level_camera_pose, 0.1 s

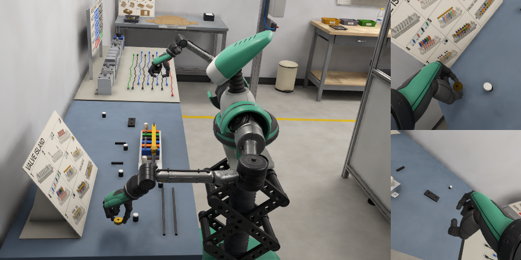R -143 673 1978, 0 100 -2, -100 0 -9, 16, tips 17 25 106, 17 68 108, 7 44 74, -10 40 66, -21 39 59. L -197 848 1048, 0 100 -1, 97 0 -25, 14, tips 15 -25 124, 15 -64 126, 6 -45 65, -10 -41 58, -21 -41 53. Base. Camera 897, 3 44 90, 100 -7 0
R464668744500600498400500491016t500500500i500500500m500500500r500500500l500500500 L451712512500600499597500475014t500500500i500500500m500500500r500500500l500500500 B500500500

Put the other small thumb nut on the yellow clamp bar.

Rr500500499 L451711518500600499597500474000t500493498i500507498
